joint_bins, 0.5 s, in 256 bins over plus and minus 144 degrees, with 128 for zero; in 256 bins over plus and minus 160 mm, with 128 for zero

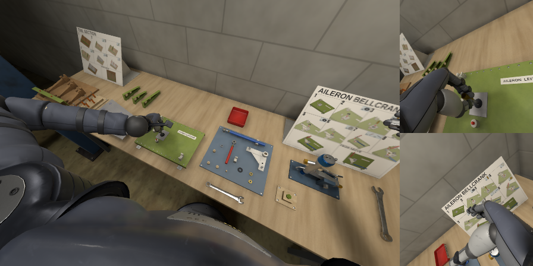R joints -10 58 44 131 -110 75 -81, 462 -384 359, 58 69 -43, 63 -72 -29, 96, tips 15 -12 123, 21 106 124, 4 106 125, -13 107 122, -28 104 102. L joints 88 74 -124 132 18 -66 104, 436 324 73, 9 1 -100, -93 -35 -9, 2, tips 15 -38 124, 24 -52 125, 6 -58 125, -10 -43 57, -22 -42 52. Torso joints 761. Base. Head 17 56. Camera 119 21 613, 54 16 -83, 29 -96 0

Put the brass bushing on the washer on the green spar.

128 128 128 128 128 128 128 255 128 128 128 128 128 128 128 128 128 128 128 128 128 128 128 126 127 128 127 126 129 129 0 129 127 128 128 128 128 128 129 127 128 128 127 128 128 128 128 128 128 128 128 128
